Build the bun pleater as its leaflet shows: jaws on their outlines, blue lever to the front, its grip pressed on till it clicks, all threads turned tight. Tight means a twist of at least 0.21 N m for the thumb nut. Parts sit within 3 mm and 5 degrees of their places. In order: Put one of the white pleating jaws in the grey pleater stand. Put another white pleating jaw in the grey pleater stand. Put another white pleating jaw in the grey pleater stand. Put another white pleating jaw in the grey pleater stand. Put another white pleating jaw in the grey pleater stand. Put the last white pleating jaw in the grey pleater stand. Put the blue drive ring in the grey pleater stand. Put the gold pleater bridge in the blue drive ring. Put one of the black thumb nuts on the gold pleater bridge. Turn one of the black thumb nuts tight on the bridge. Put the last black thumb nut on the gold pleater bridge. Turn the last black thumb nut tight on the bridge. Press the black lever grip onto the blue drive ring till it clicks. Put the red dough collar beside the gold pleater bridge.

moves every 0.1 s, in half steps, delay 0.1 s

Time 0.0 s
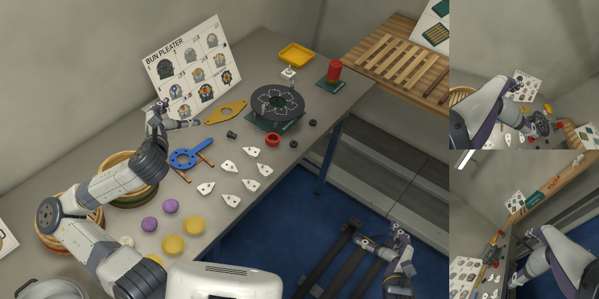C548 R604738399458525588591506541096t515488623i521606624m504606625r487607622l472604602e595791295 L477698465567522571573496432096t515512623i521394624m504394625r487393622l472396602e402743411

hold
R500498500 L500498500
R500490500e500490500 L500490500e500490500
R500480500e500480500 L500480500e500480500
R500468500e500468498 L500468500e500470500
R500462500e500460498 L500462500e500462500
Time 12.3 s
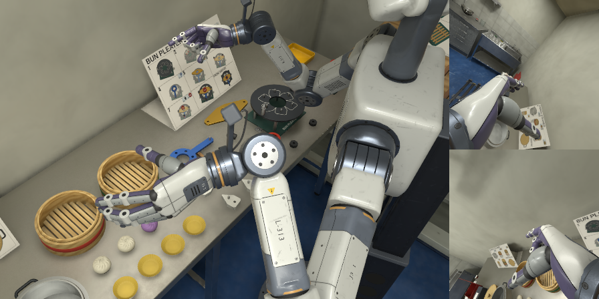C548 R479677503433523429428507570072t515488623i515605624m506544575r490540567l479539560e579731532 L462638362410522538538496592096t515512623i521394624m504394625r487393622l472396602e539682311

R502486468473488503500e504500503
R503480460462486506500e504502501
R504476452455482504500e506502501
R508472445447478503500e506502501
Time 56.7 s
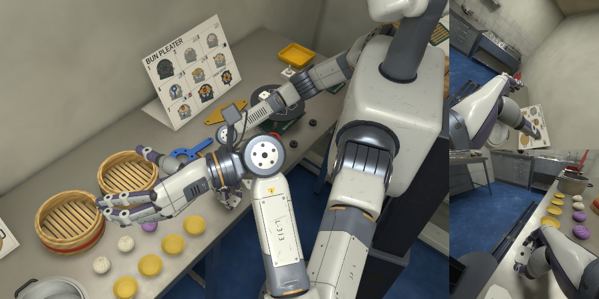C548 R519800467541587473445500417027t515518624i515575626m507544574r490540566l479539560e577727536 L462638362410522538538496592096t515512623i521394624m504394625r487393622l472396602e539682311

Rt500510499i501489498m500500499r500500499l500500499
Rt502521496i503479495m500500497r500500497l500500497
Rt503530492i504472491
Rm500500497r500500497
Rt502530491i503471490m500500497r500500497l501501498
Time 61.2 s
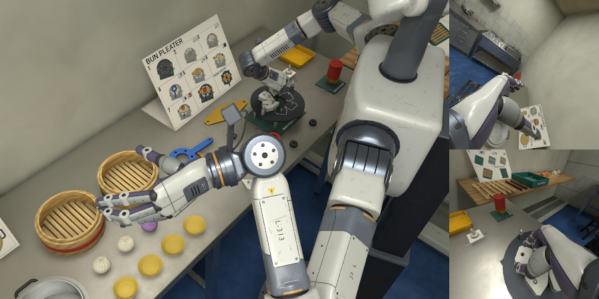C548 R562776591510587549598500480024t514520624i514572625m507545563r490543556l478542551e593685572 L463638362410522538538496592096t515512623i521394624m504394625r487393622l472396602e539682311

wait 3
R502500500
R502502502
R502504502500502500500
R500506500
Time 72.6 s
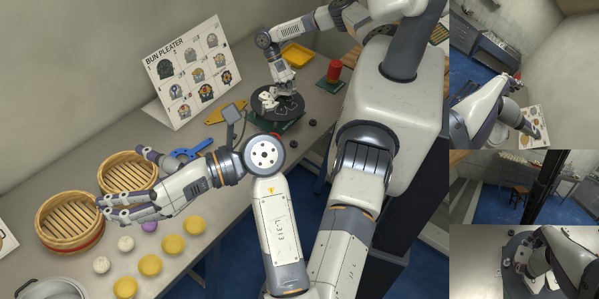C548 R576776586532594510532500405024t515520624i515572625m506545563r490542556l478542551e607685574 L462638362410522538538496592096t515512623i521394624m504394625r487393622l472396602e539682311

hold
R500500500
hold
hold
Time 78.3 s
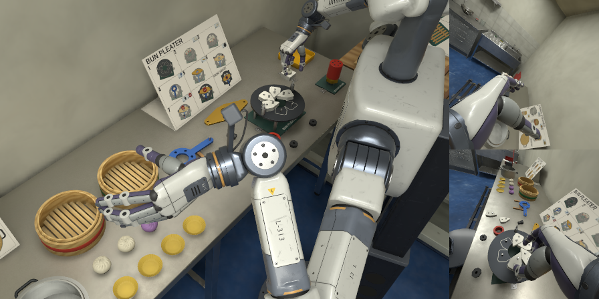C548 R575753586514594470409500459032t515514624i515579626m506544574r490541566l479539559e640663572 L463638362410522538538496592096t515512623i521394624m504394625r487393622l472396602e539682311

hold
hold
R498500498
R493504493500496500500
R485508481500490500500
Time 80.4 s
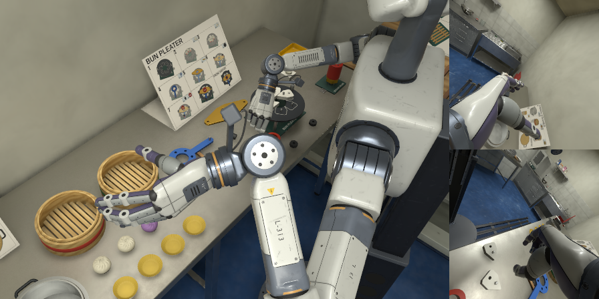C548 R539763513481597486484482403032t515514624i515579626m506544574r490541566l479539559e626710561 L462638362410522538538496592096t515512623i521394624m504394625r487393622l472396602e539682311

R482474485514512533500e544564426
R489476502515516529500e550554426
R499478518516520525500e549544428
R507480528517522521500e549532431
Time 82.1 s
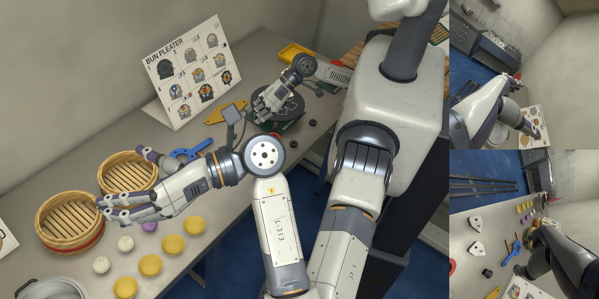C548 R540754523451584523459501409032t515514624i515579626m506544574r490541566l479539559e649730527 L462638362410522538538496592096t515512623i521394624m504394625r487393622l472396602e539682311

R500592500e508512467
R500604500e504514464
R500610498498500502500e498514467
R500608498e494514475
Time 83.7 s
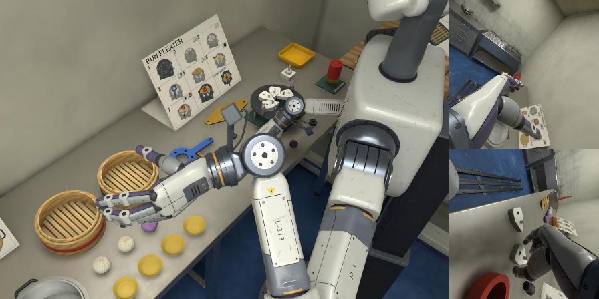C548 R540799523451584523459500409036t515511624i515582626m506544574r490541566l479539559e646736516 L462638362410522538538496592096t515512623i521394624m504394625r487393622l472396602e539682311

R500506500
hold
Rt500506500i500495500
hold
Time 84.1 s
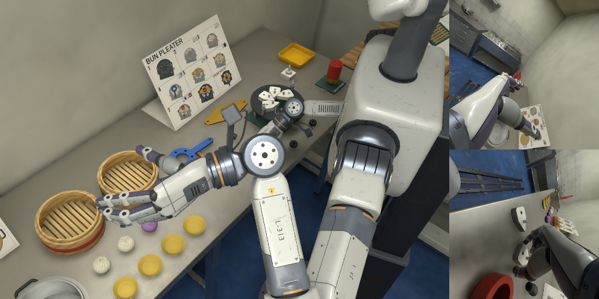C548 R540800523451584523459501409036t515511624i515582626m506544574r490541566l479539559e646736516 L462638362410522538538496592096t515512623i521394624m504394625r487393622l472396602e539682311

Ri500495500
Rt500504500i500495500
Rt500504500i500495500
Ri500495500
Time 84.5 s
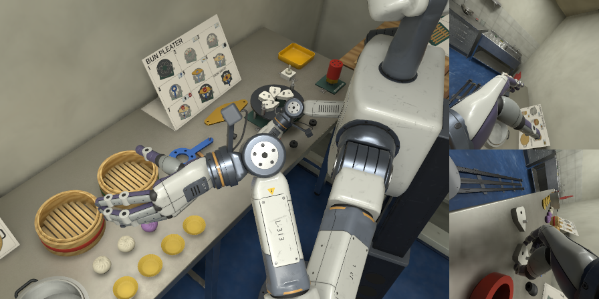C548 R540800523451584523459501409027t515518624i515575626m506544574r490541566l479539559e646736516 L462638362410522538538496592096t515512623i521394624m504394625r487393622l472396602e539682311

Rt500500499i500498500
Rt501510499i501488498m500500499r500500499l500500499
Rt502521495i503478494m500500497r500500497l500500497
Rt502529493i503472491l501500497
Rm500500497r500500497
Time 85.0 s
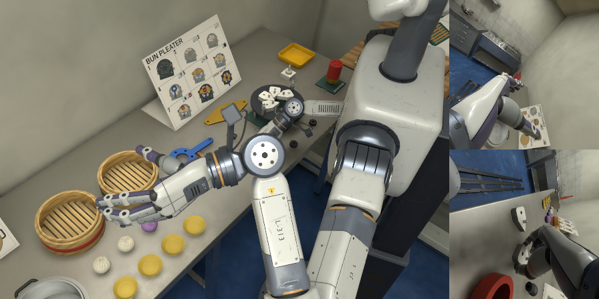C548 R540800523451584523459501409024t515519624i515573625m506544573r490541565l479539558e646736516 L462638362410522538538496592096t515512623i521394624m504394625r487393622l472396602e539682311

Rt502530492i503472491m500500497r500500497l501501498
Rm500500497l500500498
Rm500500497r500500497l500500498
Rm500500497r499500497l500500498
hold
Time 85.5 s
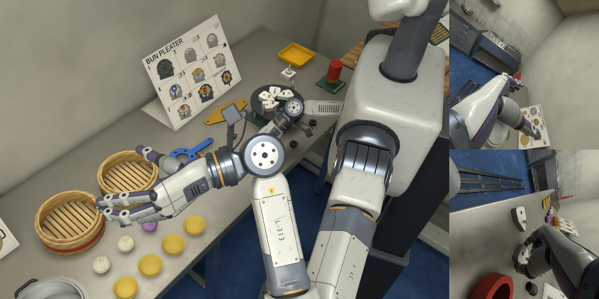C548 R540800523451584523459501409023t515519624i514572625m506544568r491540560l479539555e646736516 L462638362410522538538496592096t515512623i521394624m504394625r487393622l472396602e539682311

R500492500m500500497r500501497l500501498
R500480500
R503464505500502500500
R508450512500504500500m500501498r499501499l500501499e520490503
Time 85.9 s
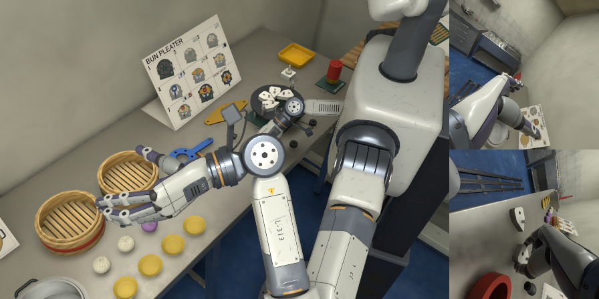C548 R540799523451584523459501409023t515519624i514572625m506544565r490541557l479540552e647736517 L462638362410522538538496592096t515512623i521394624m504394625r487393622l472396602e539682311

R520438526500508500500e529482507
R535434543498510500500e540472515
R546436559500510500500r500502499l500501499e547464521
R553444568500512502500e549460519
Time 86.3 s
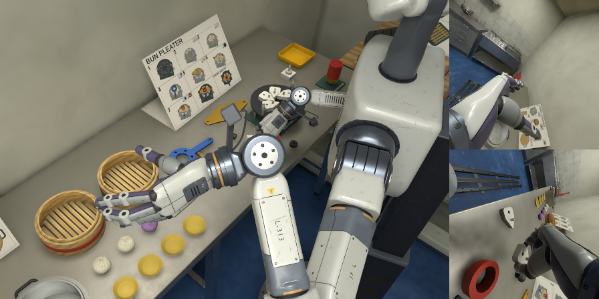C548 R544787528452584525454500411024t515519624i514572625m506545563r490542556l478541552e652732519 L462638361410522538538496592096t515512623i521394624m504394625r487393622l472396602e539682311

R556450573500512502500e548458517
R558454575500512500500e542460514
R558456575500512500500
R556458573500512500500
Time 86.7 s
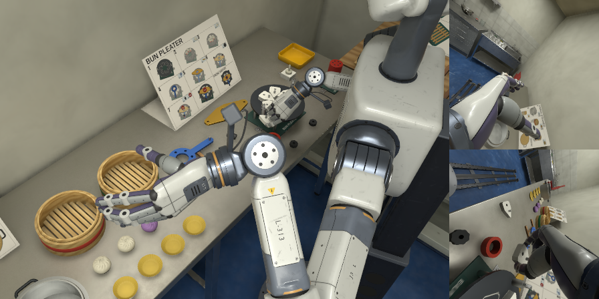C548 R555776543454584528447500415024t515519624i514572625m506545563r490543556l478542551e662723522 L463638362410521538538496592096t515512623i521394624m504394625r487393622l472396602e539683311

R558460575500512500500t501529491
R559464578500510500500
R559480578500512500500
R558504575500512498500
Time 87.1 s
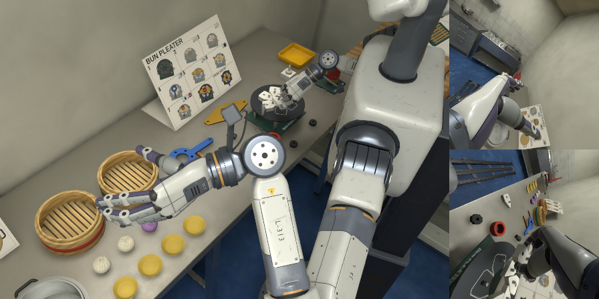C548 R567767559456584532441499419024t515520624i514572625m506545563r490544556l478542551e669716524 L462638362410521538538496592096t515512623i521394624m504394625r487393622l472396602e539683311

R546532559500510498500
R528556535500508500500
R510554514500506500500
R502530502
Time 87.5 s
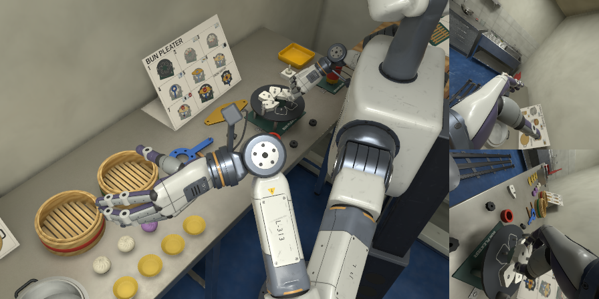C548 R576773571458584534435499424024t514520624i514572625m506545563r490544556l478542551e669716523 L463638362410522538538496592096t515512623i521394624m504394625r487393622l472396602e539682311

hold
hold
hold
hold
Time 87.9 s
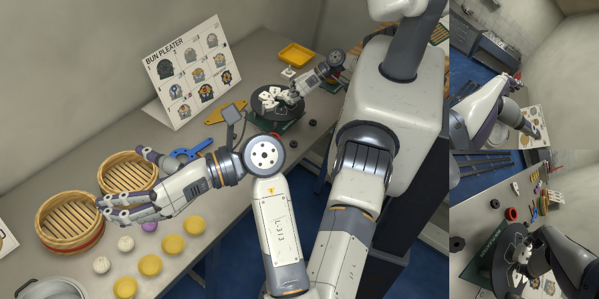C548 R577776571459584535434499425024t514520624i514572625m506545563r490544556l478542551e668718522 L462638362410522538538496592096t515512623i521394624m504394625r487393622l472396602e539682311

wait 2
R502502498502504500500
R502502498502508498500
R502504498502506498500
R500506498
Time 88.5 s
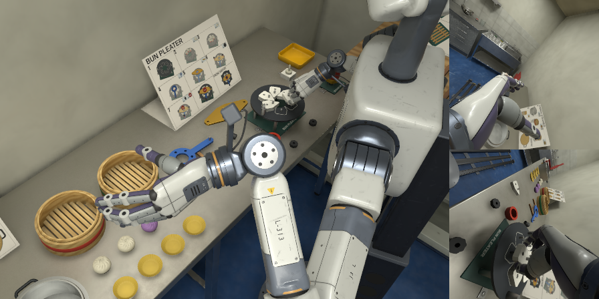C548 R577777571460584537432500427024t514520624i514572625m506545563r490544556l478542551e669718521 L462638362410522538538496592096t515512623i521394624m504394625r487393622l472396602e539682311

R500510500
R500510500
R500508500
R500508500
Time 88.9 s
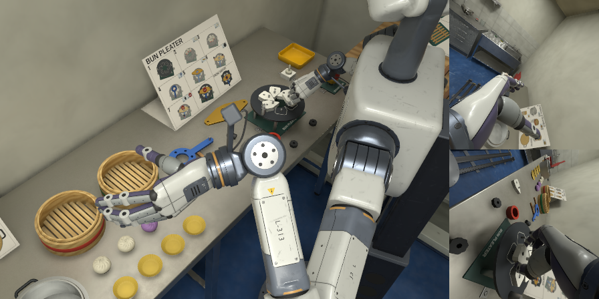C548 R577778571461584538432501427024t514520624i514572625m506545563r490544556l478542551e669718520 L462638362410522538538496592096t515512623i521394624m504394625r487393622l472396602e539682311

R500512500
R500514500
R500512500
R500510500
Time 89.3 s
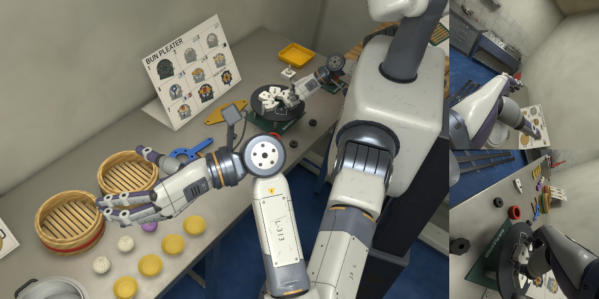C548 R577781571461584538432501427024t514520624i514572625m506545563r490544556l478542551e668719520 L462638362410522538538496592096t515512623i521394624m504394625r487393622l472396602e539682311

R500508500
hold
hold
hold
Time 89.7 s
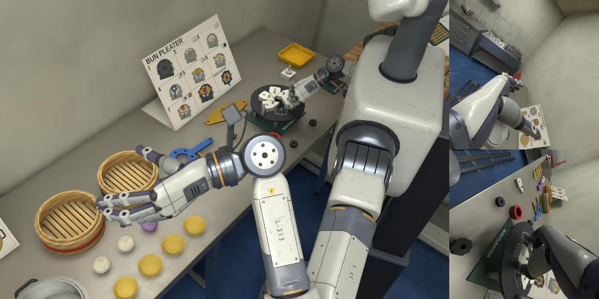C548 R577782571461584538432501427024t514520624i514572625m506545563r490544556l478542551e668720520 L462638361410522538538496592096t515512623i521394624m504394625r487393622l472396602e539682311

Rt501522495i504478494
Rt500508499i501493499
Rt500499500i500501500
Rt500497500i499503500
Rt501495500i500505500
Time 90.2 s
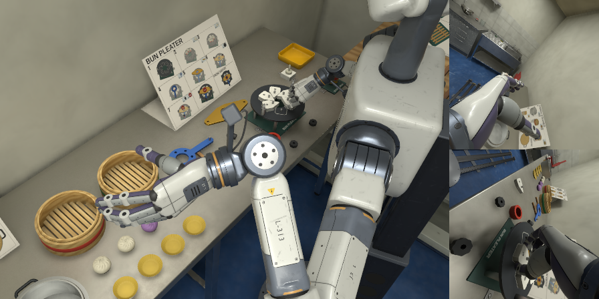C548 R577782571461584538432501427026t513518624i514574625m506545563r490544556l478542551e668720520 L462638362410522538538496592096t515512623i521394624m504394625r487393622l472396602e539682311

Rt501495500i500506500m500499505r500498504l501498503
Rt501497500i501504500m500499506r500499503l500499503
Rt501500500i501501500m500500506r500498506l501498506
R500494498m500500506r500499503l500499503
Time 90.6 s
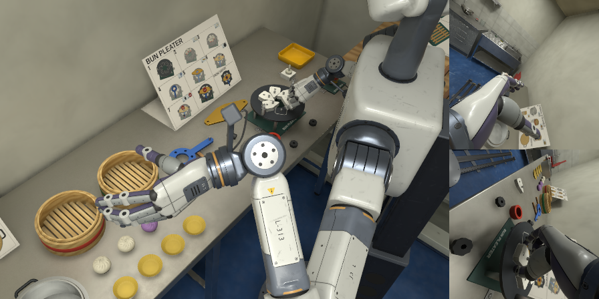C548 R577782571461584538432501427033t514514624i514579625m506544567r490542559l478541553e667720520 L462638362410522538538496592096t515512623i521394624m504394625r487393622l472396602e539682311

R495476485m500500506r500497504
R488458467500502500500t500497500i500503500r500498503l500500502
R477468437r500499503
R467490411500504502500
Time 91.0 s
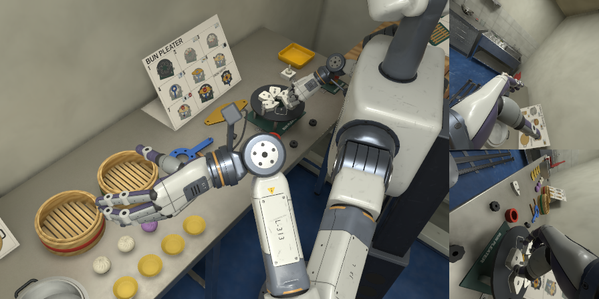C548 R575777567461584538431501428034t515513624i515580625m506544574r490539563l478540557e669718519 L462638362410522538538496592096t515512623i521394624m504394625r487393622l472396602e539682311

R462508396r500501502l501500502
R460514395500504500500e496522440
R462518396500504500500e491526435
R461520398l500499501e486528428
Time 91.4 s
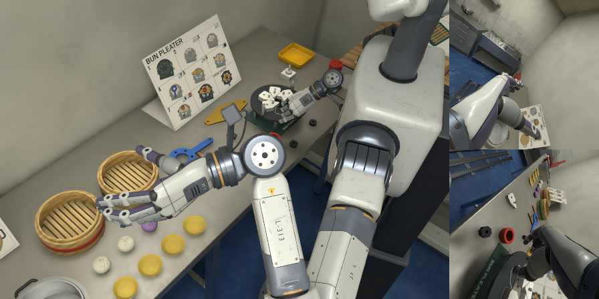C548 R568778546462584539429501430036t515511624i515582625m506544574r490540566l479540559e671721509 L462638362410522538538496592096t515512623i521394624m504394625r487393622l472396602e539682311

R462520396498502502500e481528424
R462520396498504502500e477524423
R462520396e485514445
R462520396500502500500e489508468
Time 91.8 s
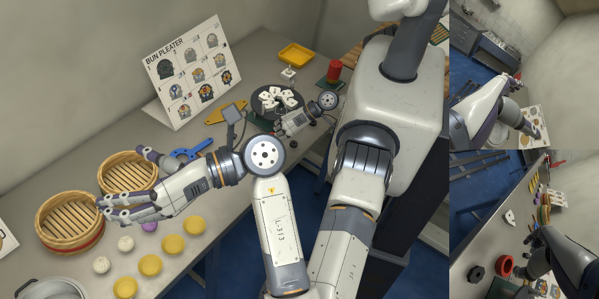C548 R560783524463584540427500431037t515511624i515582625m506544574r490540566l478539560e667726493 L462638362410522538538496592096t515512623i521394624m504394625r487393622l472396602e539682311

R463524398500502500500e490508478
R465530402498504500500e486510477
R470538417e484512487
R477542437e484512497
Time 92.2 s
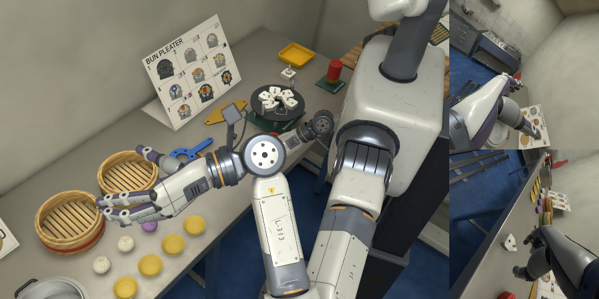C548 R553788504464584540426500433037t515511624i515582625m506544574r490540566l478539560e665728486 L462637362410522538538496592096t515512623i521394624m504394625r487393622l472396602e539682311

R488532465500500500500e491508503
Re497502504
hold
R502500500
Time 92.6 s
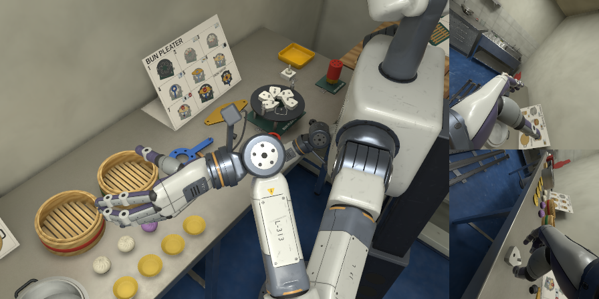C548 R550793497464584541425500433037t515511624i515582625m506544574r490540566l478539560e662730486 L462638362410522538538496592096t515512623i521394624m504394625r487393622l472396602e539682311

hold
hold
hold
R502520502e499504518
R502536502e496506532
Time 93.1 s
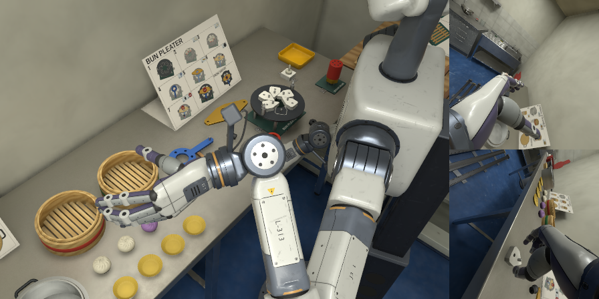C548 R551793497464584540426500433037t515511624i515582625m506544574r490540566l478539560e662730486 L462638362410522538538496592096t515512623i521394624m504394625r487393622l472396602e539682311

R502538502e495506528
R500528502e496504513
R500516500e497502506
Re500500502
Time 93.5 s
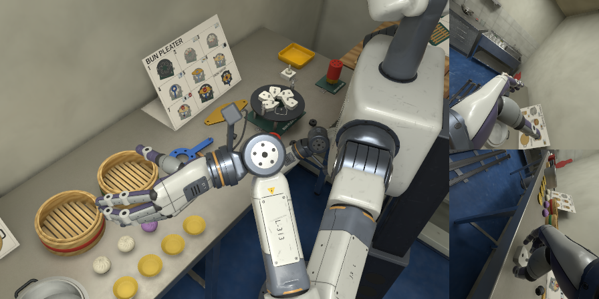C548 R551800498464584540425500433037t515511624i515582625m506544574r490540566l478539560e661731491 L462638362410522538538496592096t515512623i521394624m504394625r487393622l472396602e539682311

hold
Rt500505500i500495500
hold
Rt500505500i500495500
